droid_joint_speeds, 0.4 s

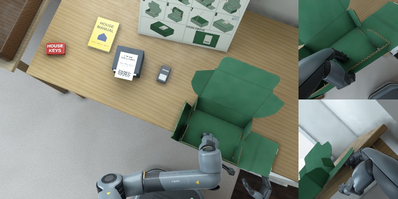R joints -24 6 11 80 135 -53 -48, 400 -216 743, 53 85 -2, 85 -52 11, 55, tips 17 11 124, 27 82 125, 6 82 125, -16 82 121. L joints 17 24 -55 110 16 -89 63, 422 12 801, -37 -6 -93, -93 2 37, 53, tips 24 -38 121, 29 -106 123, 6 -109 123, -18 -107 121. Torso joints 689. Base. Camera 378 253 1888, 15 6 -99, 37 -93 0

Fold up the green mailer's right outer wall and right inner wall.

[-0.28, 0.28, -0.28, 0.75, -0.12, 0.43, 0.31, 0.43, 0.000, 0.000, 0.000, 0.000, 0.000, 0.000, 0.000, 0.000, 0.000, 0.000, 0.000, 0.000, 0.00, 0.00, 0.00, -0.01, 0.00, 0.00, 0.00, 0.45, 0.000, 0.000, 0.000, 0.000, 0.000, 0.000, 0.000, 0.000, 0.000, 0.000, 0.000, 0.000, 0.001, 0.000, 0.000, 0.000]
